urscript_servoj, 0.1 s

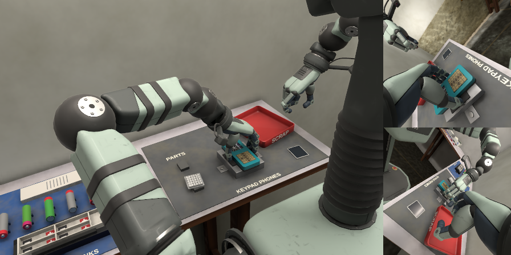R joints 148 58 51 103 60 -56 -121, 415 -245 109, 1 1 -100, 1 100 1, 24, tips 13 14 91, 13 65 91, 5 36 62, -8 34 56. L joints 124 17 68 103 29 -26 -76, 416 -74 38, -1 0 -100, 1 100 0, 59, tips 13 -4 105, 18 -75 105, 3 -75 105, -10 -76 102. Torso joints 530. Base. Camera -126 277 569, 76 -31 -57, -43 -90 -8
servoj([2.5745, 1.0109, 0.8884, 1.7902, 1.0520, -0.9738, -2.1064]) # right
rq_move(178) # right
set_thumb([0.013, 0.014, 0.091]) # right
set_index([0.013, 0.065, 0.091]) # right
set_middle([0.005, 0.036, 0.062]) # right
set_ring([-0.008, 0.034, 0.056]) # right
servoj([2.1585, 0.2935, 1.1804, 1.7955, 0.5096, -0.4571, -1.3240]) # left
rq_move(70) # left
set_thumb([0.013, -0.004, 0.105]) # left
set_index([0.018, -0.075, 0.105]) # left
set_middle([0.003, -0.075, 0.105]) # left
set_ring([-0.010, -0.076, 0.102]) # left
set_torso([0.530])
set_base([0.000, 0.000, 0.0000])

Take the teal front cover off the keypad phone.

rq_move(179) # right
set_ring([-0.008, 0.034, 0.055]) # right
servoj([2.1651, 0.2941, 1.1816, 1.7934, 0.5134, -0.4662, -1.3216]) # left
rq_move(80) # left
set_thumb([0.013, -0.006, 0.105]) # left
set_index([0.018, -0.072, 0.105]) # left
set_middle([0.003, -0.072, 0.105]) # left
set_ring([-0.010, -0.072, 0.102]) # left
